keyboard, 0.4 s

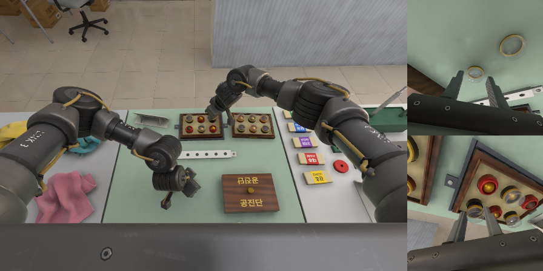R 45 669 525, -21 94 27, -77 1 -63, 34. L -44 693 223, 24 94 24, -71 0 71, 46. Base. Head 0 58. Camera 721, 0 85 53, 100 0 0

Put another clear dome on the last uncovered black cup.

R> f8 w1 x3 L> f8
